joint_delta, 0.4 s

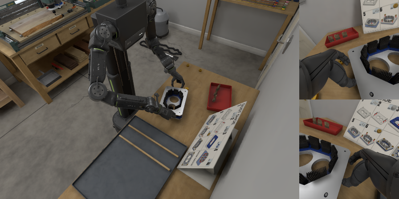R joints 40 51 -74 92 56 -26 41, 498 -172 899, -12 40 -91, 98 20 -4, 49, tips 7 10 104, 16 72 105, 5 70 105, -8 34 54, -18 33 49. L joints -7 13 -32 113 -15 -64 72, 418 63 900, 15 -38 -91, -90 -43 4, 49, tips 7 -10 104, 17 -73 105, 5 -70 105, -8 -34 54, -18 -33 49. Torso joints 883. Base. Camera 831 -752 1873, -40 48 -78, 80 59 -5

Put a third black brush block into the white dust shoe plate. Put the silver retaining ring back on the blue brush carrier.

R494485494480505515487501t506499501i504499500m500500500r500500500l500500500 L500497498476497526506501t506501501i503502500m500500500r500500500l500500500 B500500500
